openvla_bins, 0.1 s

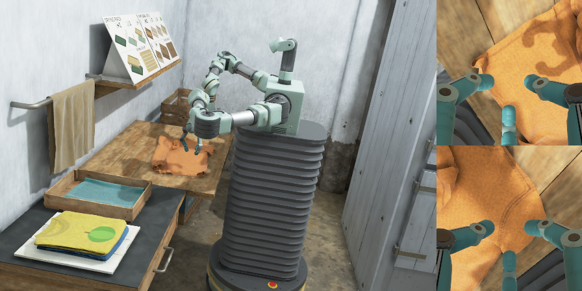R -80 -94 2166, -17 92 35, 99 15 8, 41, tips 0 -28 147, 25 15 147, -25 15 147. L -114 19 1857, -12 93 35, -99 -11 -5, 41, tips 0 29 146, 25 -14 147, -25 -15 147. Base. Camera 1593, 11 -93 -35

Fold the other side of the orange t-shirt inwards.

130 129 128 128 128 128 74 128 128 128 128 128 128 128 128 128 130 129 128 128 128 128 67 128 126 127 126 129 127 131 130 127 128 128 128
